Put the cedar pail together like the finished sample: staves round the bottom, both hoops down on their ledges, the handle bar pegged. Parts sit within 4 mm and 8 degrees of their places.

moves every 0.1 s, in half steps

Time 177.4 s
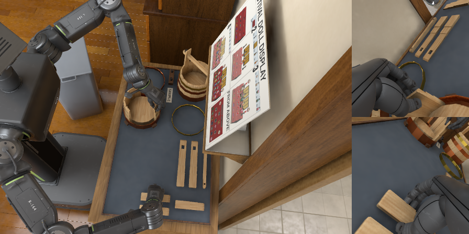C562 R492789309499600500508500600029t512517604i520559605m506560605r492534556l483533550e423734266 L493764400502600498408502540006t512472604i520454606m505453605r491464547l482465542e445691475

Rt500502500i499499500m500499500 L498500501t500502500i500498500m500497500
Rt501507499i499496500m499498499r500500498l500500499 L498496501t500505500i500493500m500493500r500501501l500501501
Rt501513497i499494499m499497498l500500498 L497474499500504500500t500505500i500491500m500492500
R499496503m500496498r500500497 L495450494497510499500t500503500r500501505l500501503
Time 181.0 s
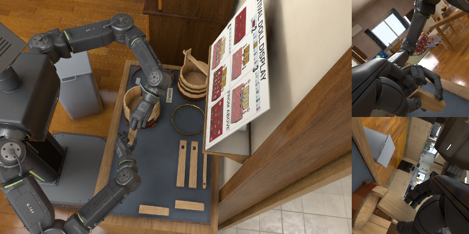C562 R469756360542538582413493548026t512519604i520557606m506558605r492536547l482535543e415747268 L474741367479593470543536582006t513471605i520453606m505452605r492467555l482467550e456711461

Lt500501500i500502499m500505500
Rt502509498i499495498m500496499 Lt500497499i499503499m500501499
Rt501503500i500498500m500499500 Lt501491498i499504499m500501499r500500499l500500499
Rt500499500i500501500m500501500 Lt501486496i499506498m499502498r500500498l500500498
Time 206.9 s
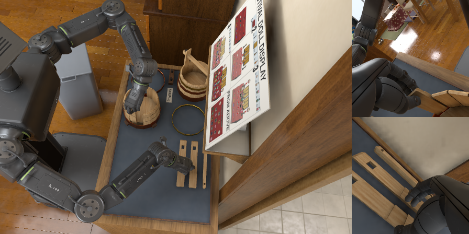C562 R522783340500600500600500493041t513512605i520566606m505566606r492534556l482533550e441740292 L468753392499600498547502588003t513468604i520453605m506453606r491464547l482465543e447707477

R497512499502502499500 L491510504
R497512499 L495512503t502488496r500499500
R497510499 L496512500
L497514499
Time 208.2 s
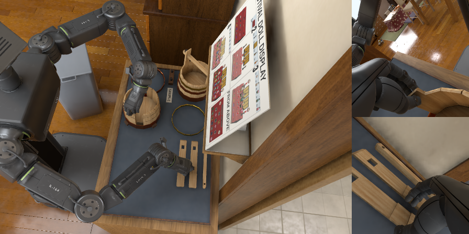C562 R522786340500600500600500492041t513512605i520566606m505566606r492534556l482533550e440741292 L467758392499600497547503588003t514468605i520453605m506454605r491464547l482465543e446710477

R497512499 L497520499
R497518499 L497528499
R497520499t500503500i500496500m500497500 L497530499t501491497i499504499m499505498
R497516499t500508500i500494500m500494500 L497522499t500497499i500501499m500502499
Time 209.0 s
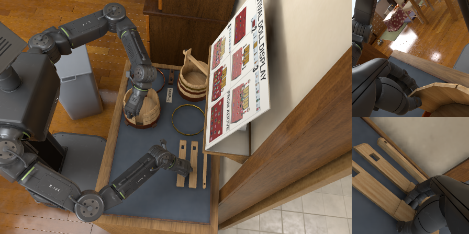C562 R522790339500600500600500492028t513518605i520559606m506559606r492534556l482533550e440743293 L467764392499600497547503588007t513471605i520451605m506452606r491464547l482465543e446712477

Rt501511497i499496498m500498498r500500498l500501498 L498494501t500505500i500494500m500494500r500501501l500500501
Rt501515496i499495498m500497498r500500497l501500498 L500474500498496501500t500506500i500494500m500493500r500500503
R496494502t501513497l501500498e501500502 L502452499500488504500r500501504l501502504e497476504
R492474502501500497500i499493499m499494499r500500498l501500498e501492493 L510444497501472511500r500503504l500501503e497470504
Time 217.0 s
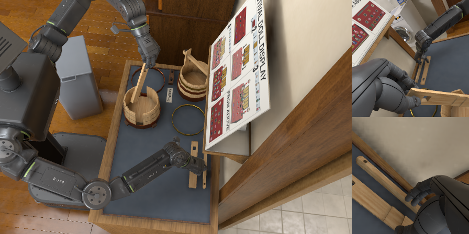C562 R535781339500600500600500492042t512512604i520566606m506567605r492534556l482533550e447735301 L483705414501600496441504581003t512469605i519453605m505454606r491464547l482465543e425683489

L473492545514570466500e478530527
L473494545514570466500e477528525
L473494545514568466500
L474496542514566466500i500505498m499508496
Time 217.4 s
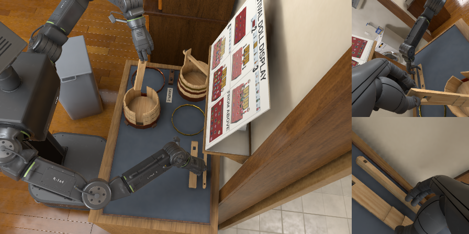C562 R535781339500600500600500492042t512512604i520566606m506567605r492534556l482533550e447735301 L480704422520598500477505597002t512469605i520453605m505454606r491464547l482465543e421688494

L477500538513560469500
L481514529510550475500
L486524521507536483500
L490522512505522488500
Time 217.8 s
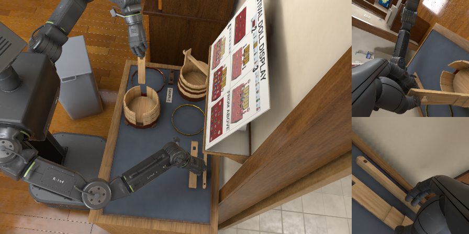C562 R535781339500600500600500492042t512512604i520566606m506567605r492534556l482533550e447735301 L478707427533594498505501600002t512469605i521454605m505454606r491464547l482465543e417692497

hold
hold
hold
L498498496501500502500
hold
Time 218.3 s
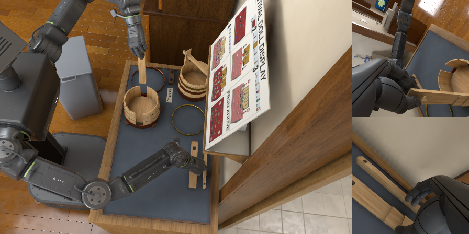C562 R535781339500600500600500492042t512512604i520566606m506567605r492534556l482533550e447735301 L477708427535594498508500600002t512469605i521454605m505454606r491464547l482465543e417693498

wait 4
L496498497
hold
hold
L496502502496504496500
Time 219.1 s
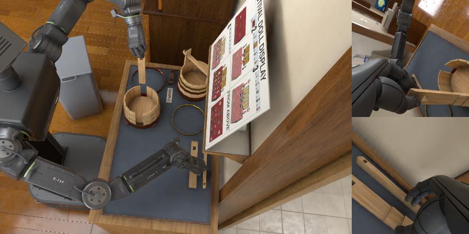C562 R535781339500600500600500492042t512512604i520566606m506567605r492534556l482533550e447735301 L477708427534594498508500600002t512469605i521454605m505454606r491464547l482465543e417693498

L497504504493506495500
L497504504493506495500
hold
hold
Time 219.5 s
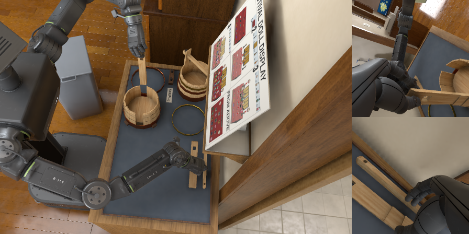C562 R535781339500600500600500492042t512512604i520566606m506567605r492534556l482533550e447735301 L477708428536593493511503599002t512469605i521454605m505454606r491464547l482465543e416695499

hold
hold
L497502499
L497506499
L497510499
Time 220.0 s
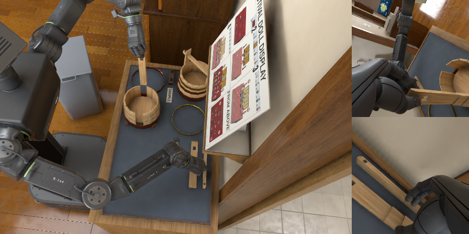C562 R535781339500600500600500492042t512512604i520566606m506567605r492534556l482533550e447735301 L477709428536593493511503599002t512469605i521454605m505454606r491464547l482465543e415695499

L497512499
L497512499
L496514497
L496514497t501487496
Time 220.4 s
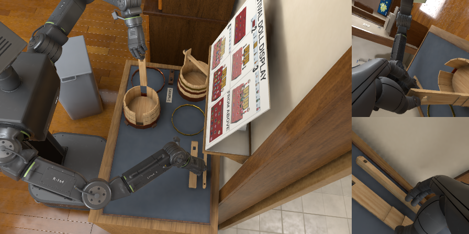C562 R535781339500600500600500492042t512512604i520566606m506567605r492534556l482533550e447735301 L477711428536593493511503599002t512469605i521454605m505454606r491464547l482465543e415696499

L496514497
L497510499
hold
hold
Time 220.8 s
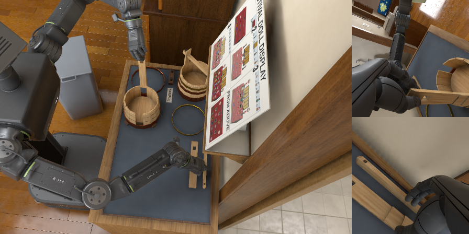C562 R535781339500600500600500492042t512512604i520566606m506567605r492534556l482533550e447735301 L477713428536593493511503599003t512469605i521454605m505454606r491464547l482465543e414697500

hold
hold
L498512496503502501500
L499524498
L499534498
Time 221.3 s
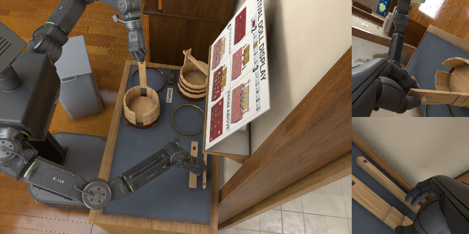C562 R535781339500600500600500492042t512512604i520566606m506567605r492534556l482533550e447735301 L477715428536593494512502599003t512469605i521454605m505454606r491464547l482465543e415697500

L499536498502500499500
L498538496502500499500
L498538496
L496538497
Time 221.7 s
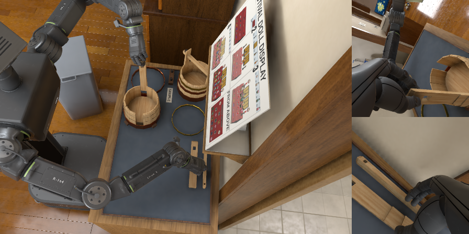C562 R535781339500600500600500492042t512512604i520566606m506567605r492534556l482533550e447735301 L478722427536593495512501599003t512469605i521454605m505454606r491464547l482465543e414699500

L496538497
L497538499m500509495
L497536499
L496526497
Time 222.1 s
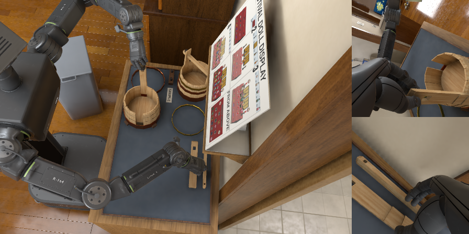C562 R535781339500600500600500492042t512512604i520566606m506567605r492534556l482533550e447735301 L477728427536593495512501599002t512469605i521454605m506455605r491464547l482465543e413702501

hold
hold
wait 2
L498500501
L499502503
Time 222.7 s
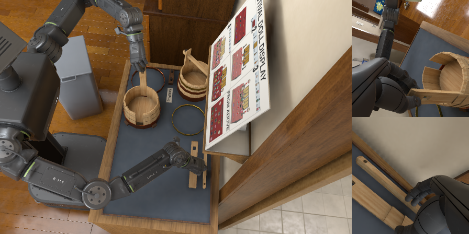C562 R535781339500600500600500492042t512512604i520566606m506567605r492534556l482533550e447735301 L477730427536593495512501599002t513469605i521454605m506455605r491464547l482465543e413702501

L499502503
hold
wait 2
R498500496 L497500499
R498504496 L497504499
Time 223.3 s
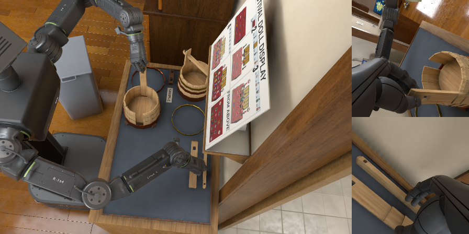C562 R535781339500600500600500492042t512512604i520566606m506567605r492534556l482533550e447735301 L478731428536593495512501599002t513469605i521454605m506455605r491464547l482465543e412702501

R496510497 L498508501
R497512499 L497510499
R497514499 L497510499
R497512499 L497510499
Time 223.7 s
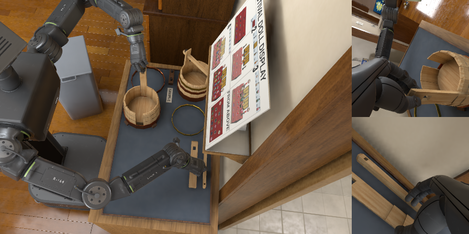C562 R535783338500600500600500492042t512512604i520566606m506567605r492534556l482533550e447736301 L478732428536593495512501599002t513469605i521454605m506455605r491464547l482465543e412703501

R497512499 L497510499
R497512499 L497510499
R499510498 L496508497
L496506497
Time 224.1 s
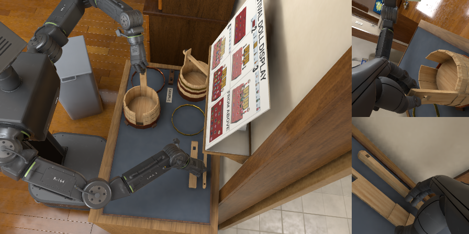C562 R535785338500600500600500492042t512512604i520566606m506567605r492534556l482533550e446737302 L477734428536593495512501599002t513469605i521454605m506455605r491464547l482465543e412703501

R497502499
R497500499
Lt501486495i499503499
hold
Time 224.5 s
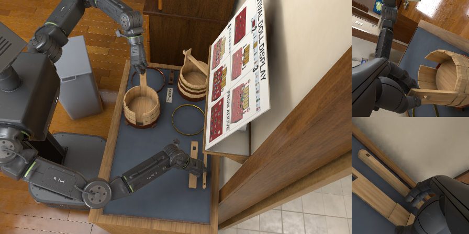C562 R535786338500600500600500492042t512512604i520566606m506567605r492534556l482533550e446737302 L477735428536593495512501599003t513469605i521454605m506455605r491464547l482465543e412704502

R497500499
R497506499 L497508495503500501500
R497514499 L497518490504500500500e509492496
R496518497502502499500 L498526487506500499500
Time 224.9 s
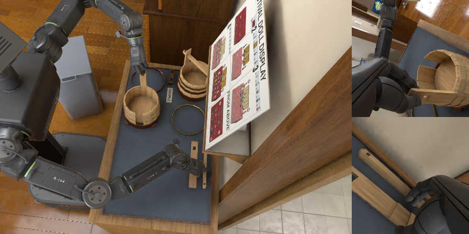C562 R535786338500600500600500492042t512512604i520566606m506567605r492534556l482533550e446738302 L477736428536593495512500599002t513469605i520453605m506455605r491464547l482465543e412703501

R496520497t500503500i500496500m500497500 L498526487506500499500t501490497m499507497
R497514499t500508500i500494500m500492500e502500504 L497520490t500497499i500501500m500502499
R497508499t500511500i500494500m500489500 L497512495t500501500i500499500m500499500
Rt500504500i500493500m500495500 Lt500501500i500499500m500499500
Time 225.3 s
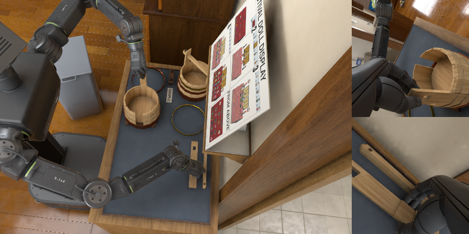C562 R535789338500600500600500492029t512519604i520561606m506560605r492534556l482533550e446738302 L477740426536593498512498599005t513470605i521453606m506454606r491464547l482465543e413703501

Rt501499500i500498500m500499500 Lt500501500i500498500m500498500
Rt501504499i499497499m500498499r500500499l500500499 Lt500502500i500497500m500498500
R497500499t501510498i499496499m500496498r500500498l500500498 L498496496t500505500i500494500m500494500r500501501l500500501
Rt501513497i499495498m499495498r500500497l501500498 L499476494t500507500i500493500m500492500r500501504l501502502
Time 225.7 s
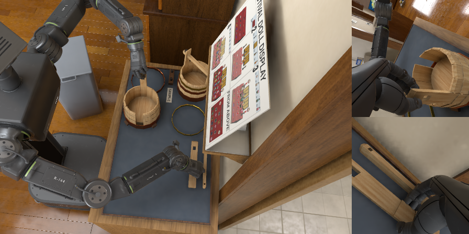C562 R535790338500600501600500492028t513519604i520559606m506559605r492534555l482533549e446738302 L477740426536593498512498599011t513473605i521449605m506450606r491464547l482465543e413703501

R497496499l501501498 L504452485496500502500t500505499r500501503l500501504
R493476499504500500500i500494499m500494499r500500498l501501498 L511436468490502507500t500502499r500501506
R484450504511498499500r500500498l500500498 L521432447483502511500l500500502
R465430511525498496500t500511498m500494498r500500498l500500498 L528436426477502516500i499500500m499500500l500500502
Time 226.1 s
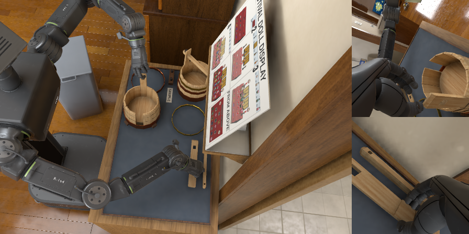C562 R534787339500600503600500492026t513520604i520559605m506559605r492534552l482534547e446737300 L479732422533594494512502599021t513477604i521444606m506444606r491466553l481467547e418700499

R445418519540498496500r500500498l500500498 L536438411471502519500r500500502l500500502e572468455
R424414527555498493500 L539442403467504523500e578468446
R411410533565496492500r500500498l500500498 L541442399466504521500l501500501e578476441
R403410535572494491500 L541444399466504521500l501500501e578484437
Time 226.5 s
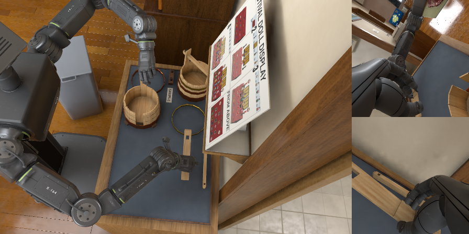C562 R524773344504596529600498493026t512519604i520558605m505558605r492533550l482534545e439739287 L485722407521595477513521597020t513477604i520444606m505444606r491466555l481467549e430695491

R402410536574494492500 L541444399466502521500
R401410538577494493500r500501499l500501499 L539448400466502521500
R400412541577496493500 L538456401468502521500e572530433
R400412541577496493500 L532480408473502518500e568550435
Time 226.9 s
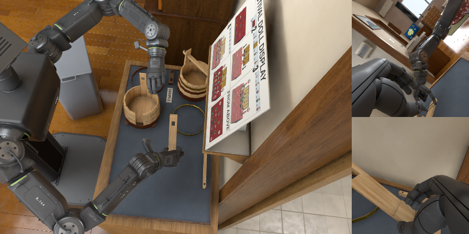C562 R509758351508576565600495494026t512519604i520558605m505558605r492534548l482535543e427744275 L492713389508591459511540591020t513477604i520444606m505444606r491466556l482467549e442695480

R406416540572494493500 L526502418478502513500e558564442
R431438528553496494500r499501499 L514512444485500510500
hold
R483486506513498498500
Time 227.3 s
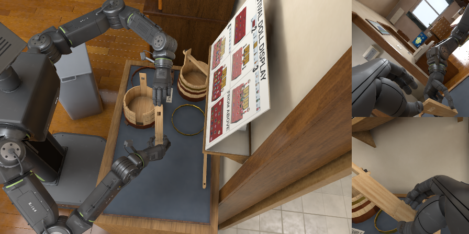C562 R497747357509551586600494494026t512519604i520558605m505558605r491535547l482535543e418748271 L495713378502587451508549587020t513477604i520444606m505444606r491466556l482467549e449702472

hold
hold
hold
hold
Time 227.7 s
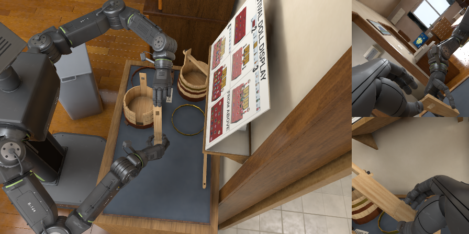C562 R496746357508549587600494494026t512519604i520558605m505558605r491535547l482535543e417748270 L495713378502587450508549587020t513477604i520444606m505444606r491466556l482467549e449703472

hold
R497500504 L499498503
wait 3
R498498501
hold
hold
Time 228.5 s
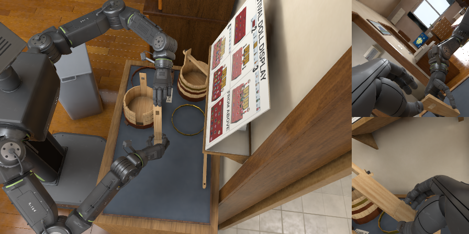C562 R496746358508549587600494494026t512519604i520558605m505558605r491535547l482535543e417748271 L496713378502587450508549587020t513477604i520444606m505444606r491466556l482467549e449703472

L493504504496500497500
L492510506494500496500
L491516504494498496500
L495520498
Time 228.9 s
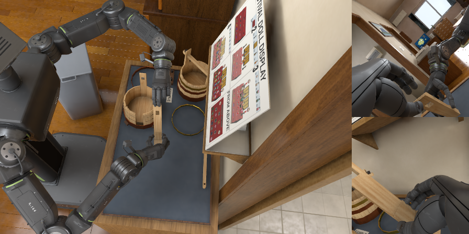C562 R496746358508549587600494494026t512519604i520558605m505558605r491535547l482535543e417748271 L495715379504585448508552585020t513477604i520444606m505444606r491466556l482467549e448704474

L496524491
Rt502512497i499494499m500495499r500501499 L498524487499500498500t500498500i500503500m500504500l500501501
L499518489t500496500i500506500m500506500
L498512492t500496500m500506500
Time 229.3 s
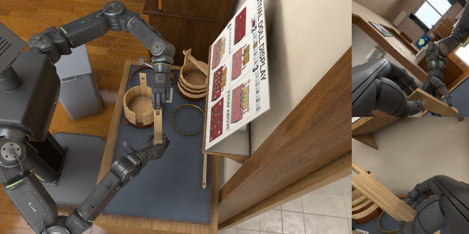C562 R496746358508549587600494494026t512520604i520558606m506559605r491536547l482535543e417748271 L495719377504585447508552585014t513475604i520448606m505449606r491466556l482468550e449707474

Lt500496500i500506499m500506499
Lt500496500i500506499m500506499
Lt500496500i500505500m500505500
Lt500496500i500504500m500505500
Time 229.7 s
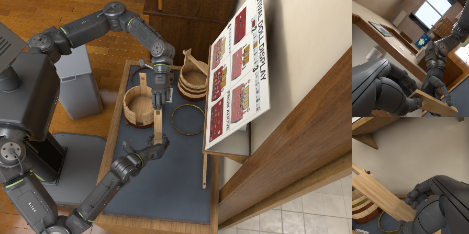C562 R496746358508549587600494494026t512520604i520559606m506559605r491536547l482535543e417748271 L495719377504585447508552585005t513472605i520454605m505454606r491466556l482468550e449707474

Lt500499500i500502500m500501500
Rt501509499i499495499m500495499 Lt500494498m500502498
Rt500503500i500498500m500498500 Lt501489496i499503498m500503497r500500498l501499498
Rt500499500i500501500m500501500 Lt501487495i499504498m500505497
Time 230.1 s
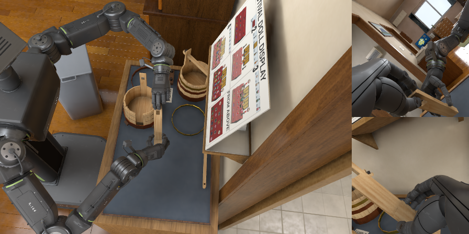C562 R496746358508549587600494494028t512519605i520559606m506559606r491536547l482535543e417748271 L495719377504585447508552585003t513470604i520454605m505454605r491466555l482467549e449707474

Ri500502500m500502500 Lt501489496i499505498r500500497
Rt500499500i500502500m500502500 Li499506498m499507497l501500498
Rt500498500i500502500m500503500 Lr500500498
Rt500495500i500507500m500505500r500499501l500500501 Lr500500498l500500498
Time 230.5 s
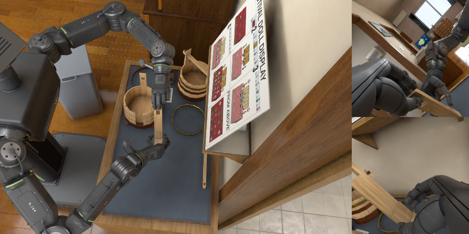C562 R496746358508549587600494494033t512517605i520562606m506562606r491536547l482535543e417748271 L495719377504585447508552585003t513470604i520454605m505455605r492466552l483467547e449707474

Rt500494500m500506500l501498502
Ri500504499r500500504l500498504 Lt501489497m500506497r500500498l500500498
Rr500499503l500499503
Rr500499506 Lr500500498l500499498
